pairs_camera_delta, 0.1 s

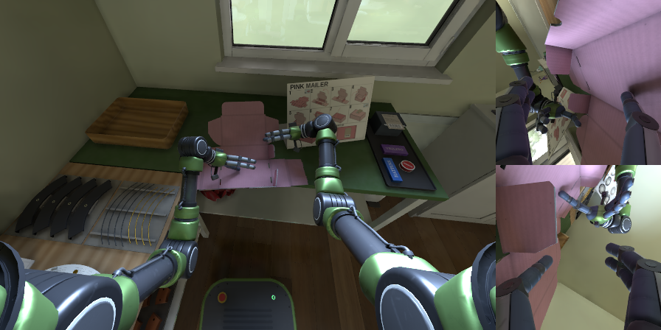R 86 -116 801, -98 19 -1, 2 6 -100, 79, tips 0 -48 145, 12 48 147, -12 48 147. L -16 7 768, 88 25 39, -43 14 89, 126, tips 0 75 146, 12 -74 147, -12 -74 147. Base. Head 0 52. Camera 687, 0 -61 -79

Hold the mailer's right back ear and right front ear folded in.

R: position x=+0 y=+25 z=+15 rotation rx=+9.9 ry=-0.1 rz=+0.7 grip=-6 thumb thumb_x=+0 thumb_y=+2 thumb_z=+0 index index_x=+0 index_y=-1 index_z=+0 middle middle_x=+0 middle_y=-1 middle_z=+0 | L: position x=+1 y=+9 z=+9 rotation rx=-2.4 ry=+0.8 rz=-0.8 thumb thumb_x=+0 thumb_y=+21 thumb_z=-12
